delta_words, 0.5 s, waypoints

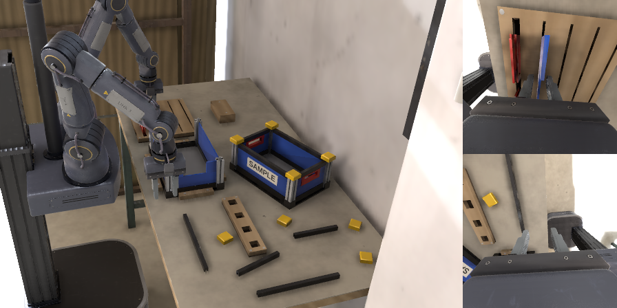R -151 939 1231, -1 100 0, -95 0 -32, 45. L -296 1053 1961, 0 100 0, 95 0 32, 26. Base. Camera 1086, 2 54 84, 100 -4 0

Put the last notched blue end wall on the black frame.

R near 1 L up 1 away 1 tipaway 0 close 26 B500500500
